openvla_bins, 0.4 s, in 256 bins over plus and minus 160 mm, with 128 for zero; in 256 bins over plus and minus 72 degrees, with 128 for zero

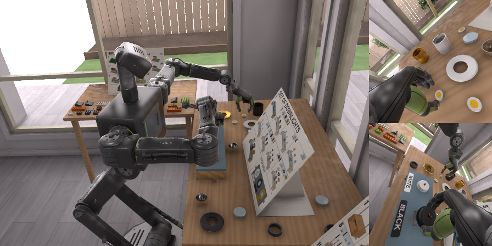R 131 38 1462, 7 86 51, 42 -49 77, 44, tips 15 17 124, 24 75 125, 6 76 126, -10 42 56, -22 42 51. L 340 -76 1763, 8 85 52, -99 1 13, 35, tips 15 -22 125, 24 -72 125, 6 -72 125, -10 -40 66, -21 -39 60. Base. Camera 1752, -8 -85 -52

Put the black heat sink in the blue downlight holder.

128 132 134 128 128 128 76 128 128 128 128 128 128 128 128 128 128 128 128 128 128 128 128 128 128 128 128 128 94 128 128 128 128 128 128 128 128 128 128 128 128 128 128 128 128 128 128
